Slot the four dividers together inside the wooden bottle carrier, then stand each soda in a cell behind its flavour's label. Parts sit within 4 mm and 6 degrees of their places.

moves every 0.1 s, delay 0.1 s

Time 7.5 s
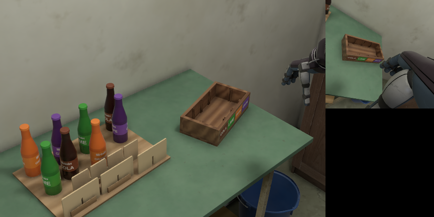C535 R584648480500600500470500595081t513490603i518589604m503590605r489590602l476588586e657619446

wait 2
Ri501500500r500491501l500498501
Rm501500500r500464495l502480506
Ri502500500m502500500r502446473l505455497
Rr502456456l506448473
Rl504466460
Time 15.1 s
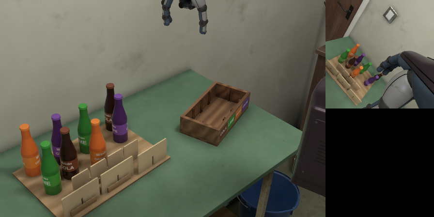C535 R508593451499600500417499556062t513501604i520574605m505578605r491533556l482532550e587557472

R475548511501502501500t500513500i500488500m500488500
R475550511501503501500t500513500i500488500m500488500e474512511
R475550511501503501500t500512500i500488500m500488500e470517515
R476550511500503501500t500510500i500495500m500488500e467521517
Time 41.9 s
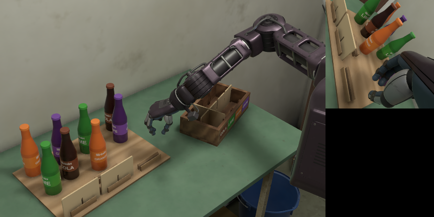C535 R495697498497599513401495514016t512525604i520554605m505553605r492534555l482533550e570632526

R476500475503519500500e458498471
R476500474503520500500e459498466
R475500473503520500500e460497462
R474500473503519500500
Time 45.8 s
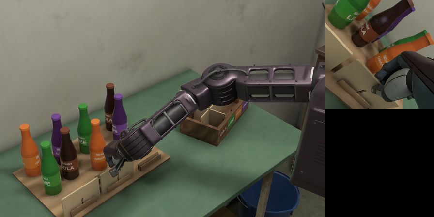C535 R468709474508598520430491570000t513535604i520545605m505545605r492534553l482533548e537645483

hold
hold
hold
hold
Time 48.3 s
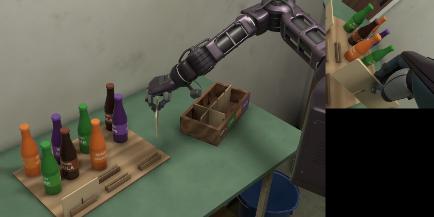C535 R499677506490598519401491495000t513536603i520545605m506545605r492532550l482534546e583614530

R531500530500481500500e547499513
R531499530500481500500e546505511
R531499531500481500500e544511509
R531500532500481500500e542516507
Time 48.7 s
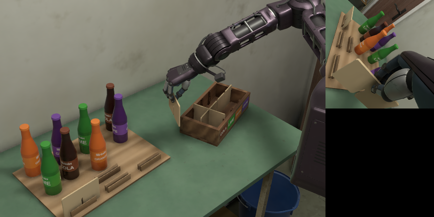C535 R512677519485598515405491469000t513536603i520545605m506545605r492532550l482534546e602616535

R532500533501480500500e537518504
R532500532501480500500
R532499532500479500500
R534500533500479500500
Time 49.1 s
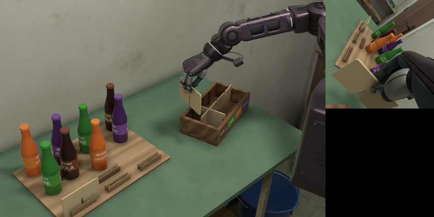C535 R525677533481598511417490445000t513536603i520545605m506545605r492532550l482534546e615624536

R535503534500480500500
R535507535501480500500
R534513535501481500500e501506500
R533517534501482500500
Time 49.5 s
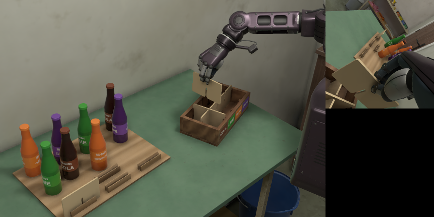C535 R539680547479598505435490424000t513536603i520545605m506545605r492532550l482534546e620629536

R527516527501485499500
R519513519500489499500
R509507509
R503503503501498500500
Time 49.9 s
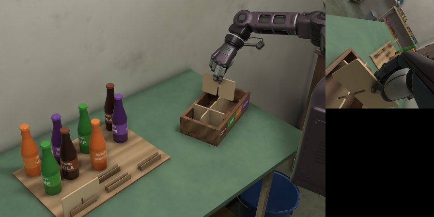C535 R548686556478598501448490415000t513536603i520545605m506545605r492532550l482534546e617631536

hold
hold
R500505499499500501500
R500510500498500502500
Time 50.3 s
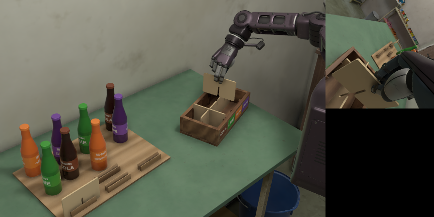C535 R548686556477597502449490415000t513536603i520545605m506545605r492532550l482534546e617632536

R500514500
R500514499
R500514498
R500515498
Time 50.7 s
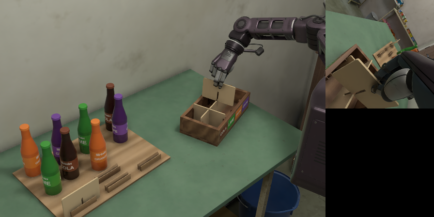C535 R548692557476597500449488415000t513536603i520545605m506545605r492532550l482534546e615635536

R500518499
R501524499
R500524500
R500521500
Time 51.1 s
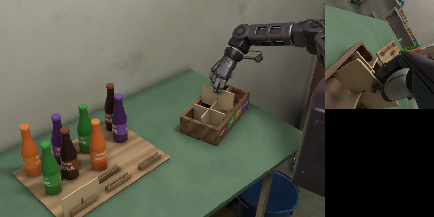C535 R548699556476597500449487415000t513536603i520545605m506545605r492532550l482534546e614638536

R500513500
R500506499
hold
hold
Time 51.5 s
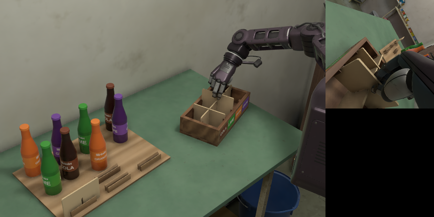C535 R548702556476597500449487415000t513536603i520545605m506545605r492532550l482534546e613639536

hold
Rt503521490i497489495m499489494
Rt500501500i500499500m500499500
Rt500498500i500502500m500502500
Rt500496500i500504500m499504500
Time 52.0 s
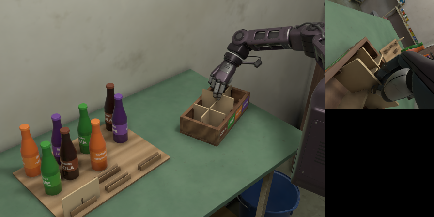C535 R548702556476597500449488415000t513534604i521546606m506547605r492532550l482534546e613639536

Rt500493500i500507500m499506500r500500501l500500501
Rt500492500i500507500m499506500r500501503
Rt500495500i500504500m499504500r500500503l500499502
Ri499501500m500501500r500501504l500499502
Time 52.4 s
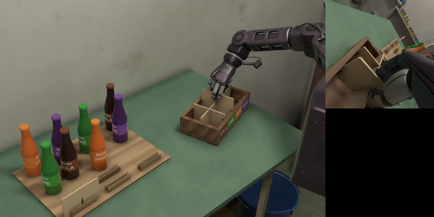C535 R548703557476597500449488415014t513526604i521554605m505553605r492532552l482534547e613639536

Ri499499500l500499502
Rt500500501
R500495499l500500501
R500488499499500500500r500501501
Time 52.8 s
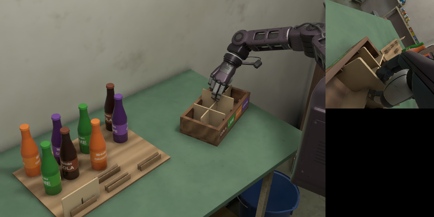C535 R548702557476597500449488415014t513526605i520553605m505553605r492533554l482533549e613639536

R500483498e502492501
R498482495499500500500e502489501
R497488492499500500500e502493501
R495498490
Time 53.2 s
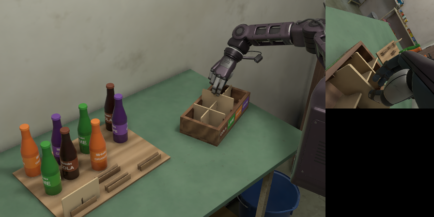C535 R547696555476597499449486415014t513526605i520553605m505553605r492534555l482533550e614636536

R496509491499500499500
R498515495
R500519498
R500521498
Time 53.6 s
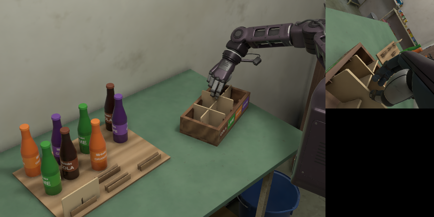C535 R546700553477597498449486415013t510527604i520553605m505553605r492534555l482533550e613637536

R499518498t503498500
hold
Rt504499500
hold
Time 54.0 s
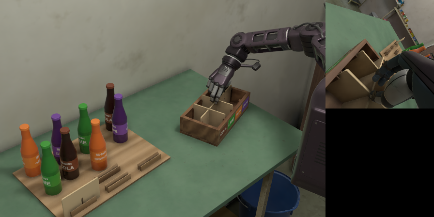C535 R546703553477597498449486415015t511526604i520553605m505553605r492534555l482533550e612639536

Rt504499501
hold
Rt504500501
Rt504500501e501509499
hold
Re503513498
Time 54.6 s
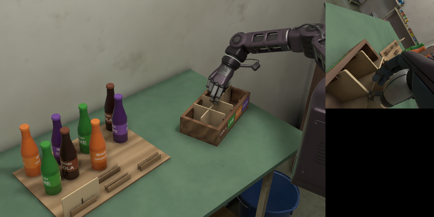C535 R546703553477597498449486415015t512525605i520553605m505553605r492534555l482533550e613641536

R499497498t504499500i500501500m500501500
R499486497499501500500
R492479489499506500500
R481482475498513499500t498500500
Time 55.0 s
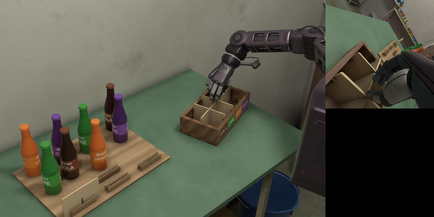C535 R545699552477597498446486417016t516525605i520553605m505554605r492534555l482533550e616641536

R473490464496518499500t497500500
R469496460496520499500
R470499462496520499500
R470500463496520499500
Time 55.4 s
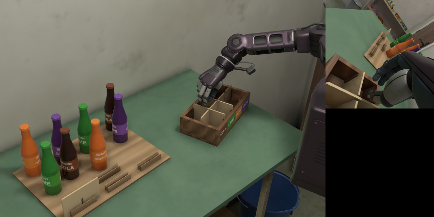C535 R533697537479598499426484435016t513525605i520554605m505554605r492534555l482533550e618639536

R472500464496520499500
R473499465496520499500
R474499466496519499500
R475499467495519499500
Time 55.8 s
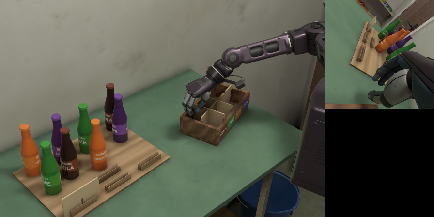C535 R522697524481598500411482458016t513525605i520554605m505554605r492534555l482533550e613637536

R476500468495518498500
R476500468496519498500
R475500468496520499500
R474499468496521499500
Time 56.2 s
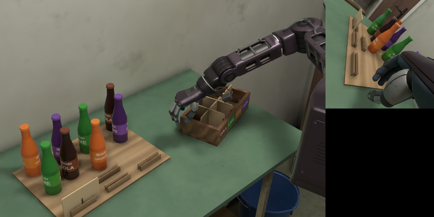C535 R513697511483599499403483483016t513525605i520554605m505554605r492534555l482533550e603638536

R474499468496521499500
R473499468496521500500
R473499467496520500500
R473499466496520499500e455514483
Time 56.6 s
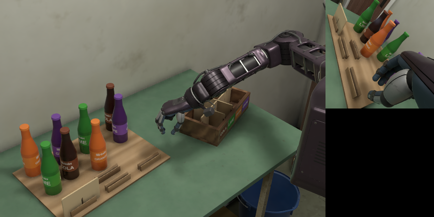C535 R502697498484599498402484513016t513525605i520554605m505554605r492534555l482533550e588647532

R473499465496520498500e452510479
R472499464496520499500
R471500463496520499500e451508470
R470500461496520498500e447496465
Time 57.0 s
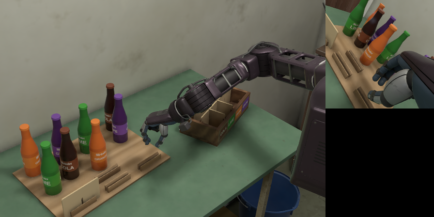C535 R490697484485599496409488540016t513525605i520554605m505554605r492534555l482533550e569651522

R471500462497518498500e449484464
R476499468498514499500e459483467
R484499478499509500500e474488476
R493499489e488494488
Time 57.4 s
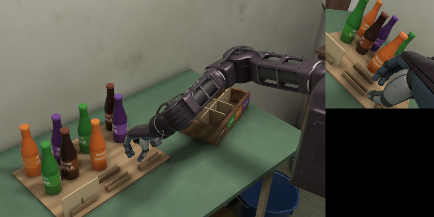C535 R480697471486599495419491558016t513525605i520554605m505554605r492534555l482533550e552645509

R499499497500501500500e496498496
Re500500500
hold
hold
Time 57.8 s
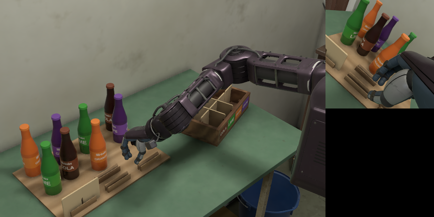C535 R480697470486599495420491559016t513525605i520554605m505554605r492534555l482533550e551645508

B501505498
B503516493
B506530488
B509543484
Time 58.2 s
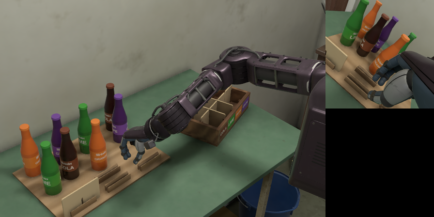C535 R477696469486599495421491561016t513525605i520554605m505554605r492534555l482533550e548645504

B511552480
B512558477
B513560476
B513559476
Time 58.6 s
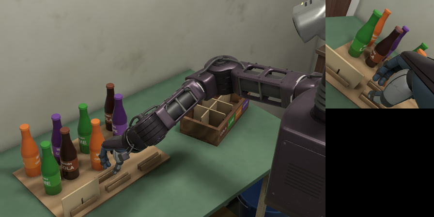C535 R462697459486599497425491566016t513525605i520554605m505554605r492534555l482533550e536645490

B512555478
B511549481
B508538485
B506527489
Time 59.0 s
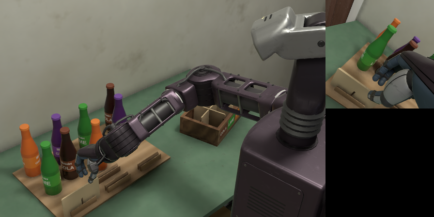C535 R449697451486599498429491570016t513525605i520554605m505554605r492534555l482533550e525645479

B503513495
hold
hold
hold
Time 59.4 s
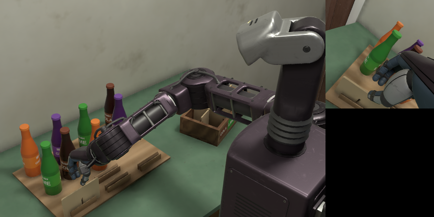C535 R447697451485599498430491571016t513525605i520554605m505554605r492534555l482533550e523645477

hold
hold
hold
hold
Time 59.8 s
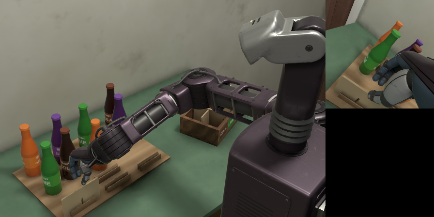C535 R447697451486599498430491571016t513525605i520554605m505554605r492534555l482533550e523645477

R500506500e498497499
R498513501e497497498
R497520501e498504497
R498524501e498509496
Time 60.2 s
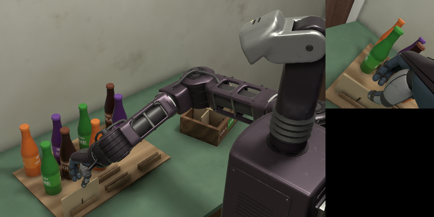C535 R446701452485599498430491571016t513525605i520554605m505554605r492534555l482533550e522645477

R500522499e500511497
R500515499
R500508499
hold
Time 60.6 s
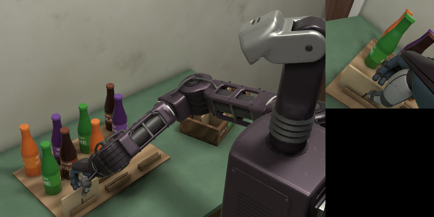C535 R446708452486599498430492571016t513525605i520554605m505554605r492534555l482533550e522648475

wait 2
Rt500506500i500495500m500495500
hold
Rt500506500i500495500m500495500
Rt500506500i500495500m500495500
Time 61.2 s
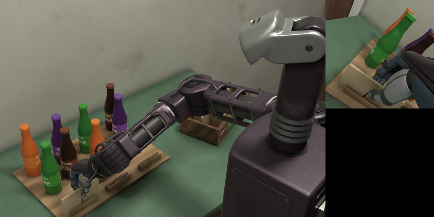C535 R446708452485599498430491571008t513529605i520550605m505550605r492534555l482533550e522648475

Rt499505500i500495500m500495500
Rt499506500i500494500m500495500
Rt500508497i499496498m499496498
Rt503525487i497489494m499490493r500500498l500500499
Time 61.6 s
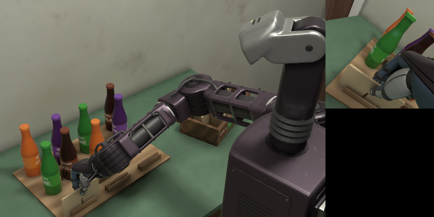C535 R446708452485599498430491571001t512532606i520546606m506546606r492534555l482533550e522648475

Rt506538474i495482489m498483488l501500498
Rt507540471i495479488m498481487r500500497
Rt507538473l501500498
Rr500498496
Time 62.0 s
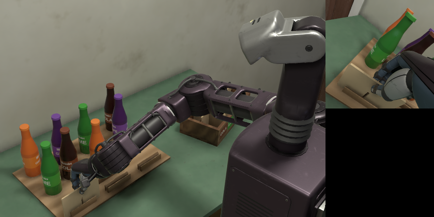C535 R446708452485599498430491571000t513536604i520545605m506546605r492534553l483533548e522648475

hold
hold
hold
hold
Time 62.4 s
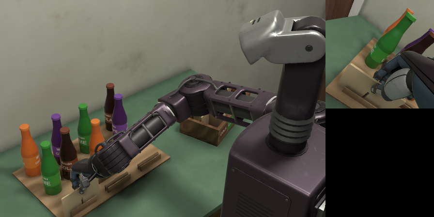C535 R446708452485599498430491571000t513536604i520545605m506546605r492532550l483533547e522648475

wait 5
R501488498
R502474500e500482505
R507460506500503500500e503464510
R514454513500507500500e504447511
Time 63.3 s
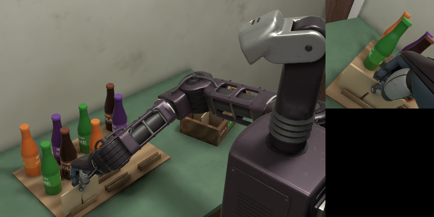C535 R447702452485599498430491571000t513536604i520545605m506546605r492532550l483533547e523641477

R522456522500510500500
R529462530500512500500e520443513
R534469535500512500500e524439510
R537473537500513499500e528444508
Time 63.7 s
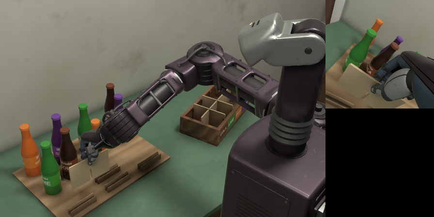C535 R456685462484599500441491580000t513536604i520545605m506546605r492532550l483533547e530618483

R538480538500513499500e532464510
R539484541500514499500e535471510
R540491542500514499500e536481511
R540495542500514499500e537491512
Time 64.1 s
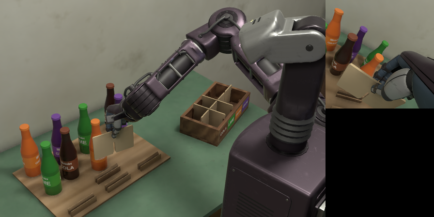C535 R472678479485599502457491590000t513536604i520545605m506546605r492532550l483533547e544606487

R540498541501514499500e538499513
R540499541501515500500e538502512
R539499541501515500500e537503510
R539499541500515500500e537504508
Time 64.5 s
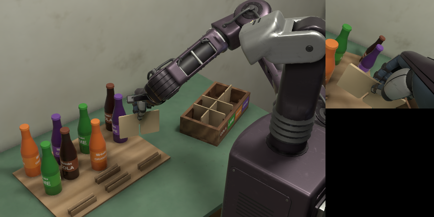C535 R488677496486599505475491597000t513536604i520545605m506546605r492532550l483533547e560606492

R540500542500515499500e538506507
R540499542500515499500e537510506
R540499542501515499500e535510504
R539500541501514500500
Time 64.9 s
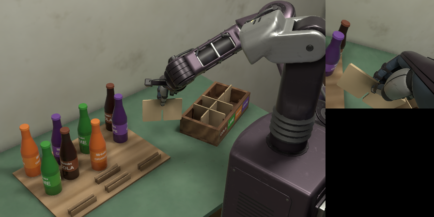C535 R504677514488599508496492600000t513536604i520545605m506546605r492532550l483533547e575609494

R539499541501514500500
R539499541500514500500
R540499542500515500500e525506498
R540499542501514500500e520506498
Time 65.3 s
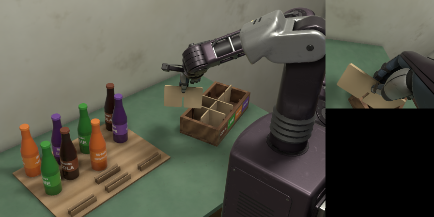C535 R520677532489599510516492598000t513536604i520545605m506546605r492532550l483533547e586613494

R539499541501514500500
R539500541501513499500
R539503541501513499500
R538506540501512500500e508517501
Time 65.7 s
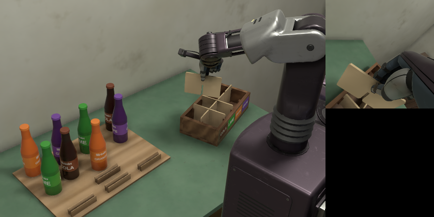C535 R539677551492599512536491593000t513536604i520545605m506546605r492532550l483533547e592617494

R537511540501512500500e504520502
R535516537500511500500e499521503
R528516529501508500500
R520513521501506500500
